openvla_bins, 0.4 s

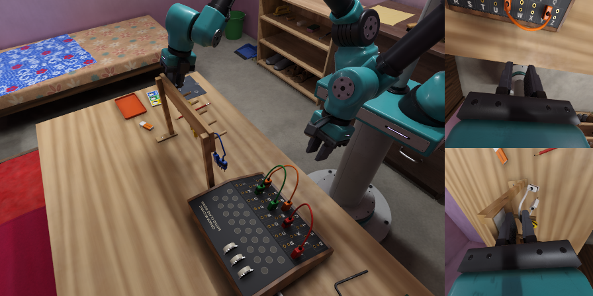R -153 -214 881, -24 71 66, 83 -20 52, 14. L 252 10 721, -21 79 58, -49 -60 63, 24. Camera 689, -5 -71 -71

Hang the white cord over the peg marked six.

130 122 124 128 128 128 41 128 128 128 128 128 128 65
